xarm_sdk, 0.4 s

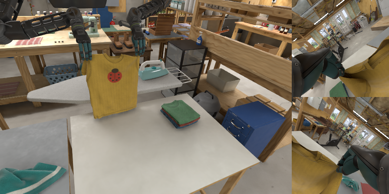R 400 -48 410, 26 0 -97, 97 0 26, 0, tips 15 41 125, 22 51 126, 5 47 126, -12 47 122. L 427 210 412, 25 -4 -97, -95 17 -26, 0, tips 15 -39 125, 22 -50 126, 3 -47 126, -13 -47 122. Base. Camera 1238 -170 740, -72 40 -57, 45 89 5
right.set_servo_cartesian([400.2, -47.7, 410.2, 165.1, 0.1, 90.2])
right.set_gripper_position(0)
right.move_thumb(15.5, 40.8, 124.6)
right.move_index(21.5, 50.9, 125.8)
right.move_middle(4.7, 47.2, 125.7)
right.move_ring(-12.4, 47.0, 122.0)
left.set_servo_cartesian([427.0, 210.3, 412.2, -165.1, 0.5, -99.9])
left.set_gripper_position(0)
left.move_thumb(14.6, -39.5, 124.6)
left.move_index(21.6, -50.0, 125.6)
left.move_middle(3.4, -47.3, 125.8)
left.move_ring(-12.5, -47.0, 121.8)
base.move(0.0, 0.0, 0.0)

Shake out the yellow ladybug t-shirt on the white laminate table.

right.set_servo_cartesian([442.4, -51.6, 368.8, 164.8, -0.2, 90.2])
right.move_thumb(20.7, 81.0, 100.7)
right.move_index(18.1, 23.6, 111.4)
right.move_middle(5.1, 34.2, 118.0)
left.set_servo_cartesian([469.5, 207.3, 372.0, -164.7, 0.2, -99.8])
left.move_thumb(20.9, -80.1, 101.4)
left.move_index(18.4, -25.1, 112.4)
left.move_middle(4.9, -34.5, 118.2)
left.move_ring(-12.5, -47.7, 121.6)
